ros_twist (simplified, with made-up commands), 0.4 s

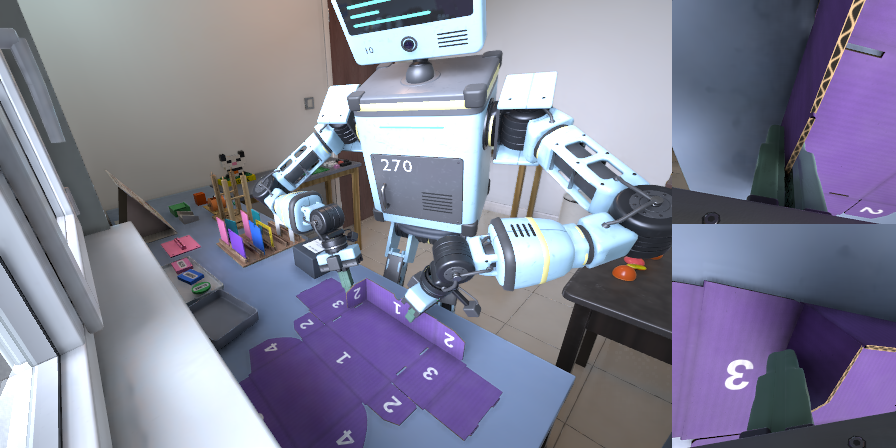R 363 -79 39, 13 36 -92, -21 92 33, 0. L 383 101 45, -13 -40 -91, 94 -33 0, 3. Base. Camera 944 280 552, -76 -51 -41, -53 85 -7

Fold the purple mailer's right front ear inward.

right_twist: {linear: {x: -0.015, y: 0.134, z: 0.008}, angular: {x: 0.00, y: 0.26, z: -0.54}}
right_gripper: {position: 0.000}
left_twist: {linear: {x: 0.000, y: 0.000, z: 0.000}, angular: {x: 0.00, y: 0.00, z: 0.00}}
left_gripper: {position: 0.000}
cmd_vel: {linear: {x: 0.000, y: 0.000}, angular: {z: 0.000}}
